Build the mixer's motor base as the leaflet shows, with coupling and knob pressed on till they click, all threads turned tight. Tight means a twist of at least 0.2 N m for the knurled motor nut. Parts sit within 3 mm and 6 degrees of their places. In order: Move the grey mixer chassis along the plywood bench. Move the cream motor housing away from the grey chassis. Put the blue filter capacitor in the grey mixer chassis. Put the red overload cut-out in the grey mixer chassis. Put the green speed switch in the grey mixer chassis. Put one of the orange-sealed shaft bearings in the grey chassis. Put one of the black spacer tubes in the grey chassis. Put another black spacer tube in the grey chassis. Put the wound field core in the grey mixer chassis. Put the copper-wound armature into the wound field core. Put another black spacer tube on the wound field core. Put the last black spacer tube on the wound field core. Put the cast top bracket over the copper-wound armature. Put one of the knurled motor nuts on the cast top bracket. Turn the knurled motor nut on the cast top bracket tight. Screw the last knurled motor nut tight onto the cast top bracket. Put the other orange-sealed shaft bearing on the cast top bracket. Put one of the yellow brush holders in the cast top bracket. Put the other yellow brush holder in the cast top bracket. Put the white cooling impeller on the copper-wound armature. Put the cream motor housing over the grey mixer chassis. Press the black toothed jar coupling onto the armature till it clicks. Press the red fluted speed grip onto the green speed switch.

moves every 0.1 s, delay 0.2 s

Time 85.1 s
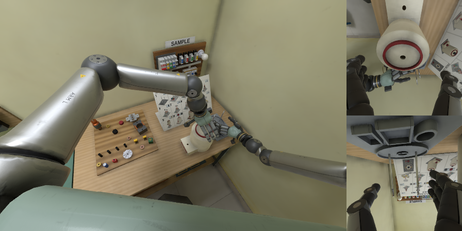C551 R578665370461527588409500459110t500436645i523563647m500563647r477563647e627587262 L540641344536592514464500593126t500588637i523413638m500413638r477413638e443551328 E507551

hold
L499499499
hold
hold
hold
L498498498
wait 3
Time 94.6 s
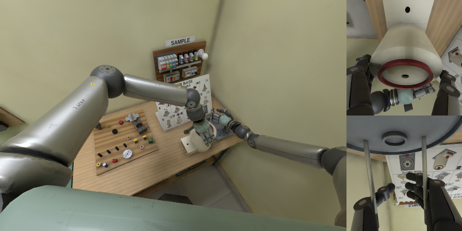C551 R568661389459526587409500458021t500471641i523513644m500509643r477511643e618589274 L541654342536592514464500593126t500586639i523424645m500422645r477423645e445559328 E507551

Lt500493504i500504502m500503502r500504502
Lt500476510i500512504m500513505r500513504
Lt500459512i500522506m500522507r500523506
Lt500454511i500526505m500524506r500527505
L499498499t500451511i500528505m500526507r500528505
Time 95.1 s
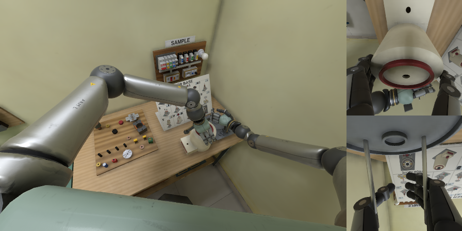C551 R568661389459527587409500458021t500471641i523513644m500509643r477511643e618589274 L541654342536592514464500593126t500584640i523429647m500424646r477429647e445558328 E507551

L499494499t500451511i500529504m500526507r500530504
L499489499
L499483499500499499500i500528503
L498482498
L498485498500500500500
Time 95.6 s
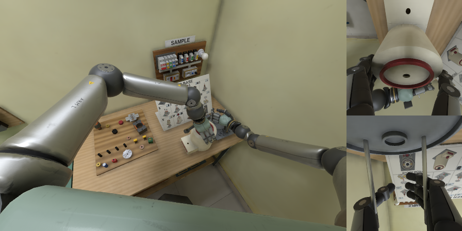C551 R568661389459527587409500458021t500471641i523513644m500509643r477511643e618589274 L541651342536592514463500593126t500584640i523431647m500427647r477431647e445557327 E507551

L499490498
L499494499
hold
hold
hold
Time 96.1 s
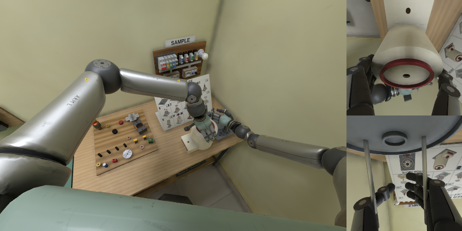C551 R568661389459526587409500458021t500471641i523513644m500509643r477511643e618589274 L541646342536592514463500593126t500584640i523431647m500427647r477431647e444554328 E507551

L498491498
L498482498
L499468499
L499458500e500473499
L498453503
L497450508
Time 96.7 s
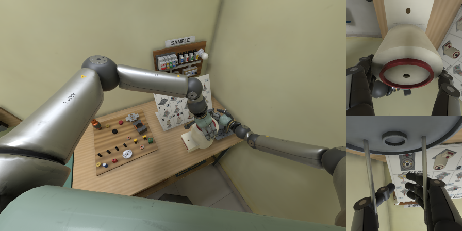C551 R568661388459527587409500458021t500471641i523513644m500509643r477511643e618589274 L541639342536592514463500593126t500584640i523431647m500427647r477431647e443550328 E507551

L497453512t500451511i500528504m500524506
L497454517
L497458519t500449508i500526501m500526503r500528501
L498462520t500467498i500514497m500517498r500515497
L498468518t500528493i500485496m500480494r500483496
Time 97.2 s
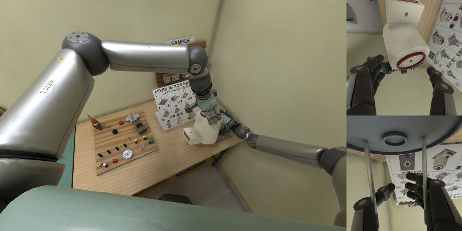C551 R568661389459526587409500458021t500471641i523513644m500509643r477511643e618589274 L540615348536592515463500593090t500552650i523452650m500445652r477452651e441536327 E507551

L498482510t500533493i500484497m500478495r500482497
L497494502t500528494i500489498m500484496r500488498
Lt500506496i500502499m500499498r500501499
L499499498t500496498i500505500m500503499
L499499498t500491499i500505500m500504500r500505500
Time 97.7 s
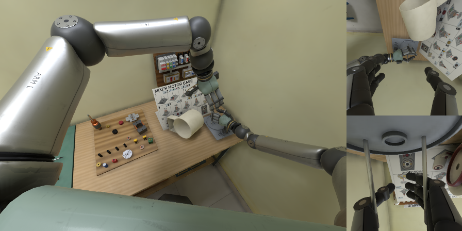C551 R568661389459526587409500458021t500471641i523513644m500509643r477511643e618589274 L540602356536592514463500593104t500559647i523448647m500437647r477447647e442530325 E507551

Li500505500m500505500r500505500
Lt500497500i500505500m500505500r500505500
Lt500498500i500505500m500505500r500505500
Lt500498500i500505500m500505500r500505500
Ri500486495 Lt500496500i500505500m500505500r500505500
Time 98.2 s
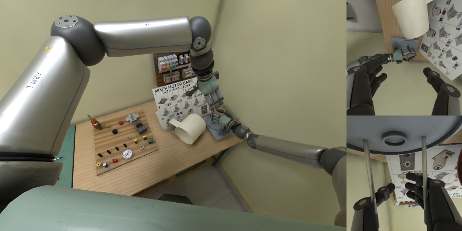C551 R568661389459526587409500458021t500471641i523513644m500509643r477511643e618589274 L540602356536592514463500593091t500553645i523456646m500444647r477454647e442530325 E507551

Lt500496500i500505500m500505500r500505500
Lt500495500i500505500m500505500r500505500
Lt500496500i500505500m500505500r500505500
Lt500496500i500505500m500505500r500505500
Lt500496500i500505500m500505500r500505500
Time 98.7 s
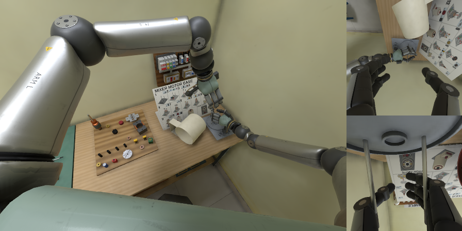C551 R568661389459526587409500458021t500471641i523513643m500509643r477511643e618589274 L540602356536592514463500593080t500549645i523463646m500451647r477461647e442530325 E507551

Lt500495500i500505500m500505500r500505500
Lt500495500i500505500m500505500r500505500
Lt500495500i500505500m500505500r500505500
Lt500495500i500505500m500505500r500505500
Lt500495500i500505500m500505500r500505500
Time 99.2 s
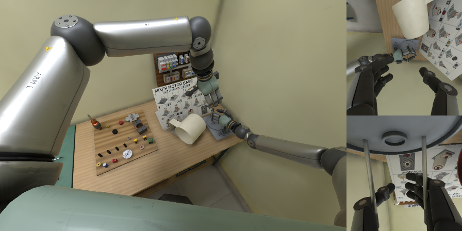C551 R568661389459526587409500458021t500471641i523513643m500509643r477511643e618589274 L540602356536592514463500593067t500543645i523470647m500458647r477468647e442530325 E507551

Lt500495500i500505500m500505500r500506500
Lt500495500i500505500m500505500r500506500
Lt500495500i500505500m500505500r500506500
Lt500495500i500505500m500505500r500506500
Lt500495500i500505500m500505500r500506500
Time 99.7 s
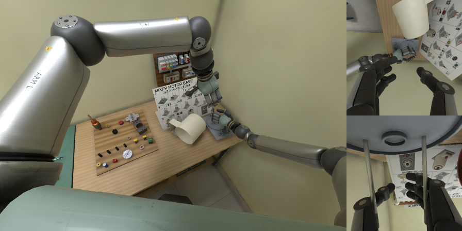C551 R568661389459526587409500458021t500471641i523513643m500509643r477511643e618589274 L540602356536592514463500593053t500536645i523477647m500465647r477476647e442530325 E507551

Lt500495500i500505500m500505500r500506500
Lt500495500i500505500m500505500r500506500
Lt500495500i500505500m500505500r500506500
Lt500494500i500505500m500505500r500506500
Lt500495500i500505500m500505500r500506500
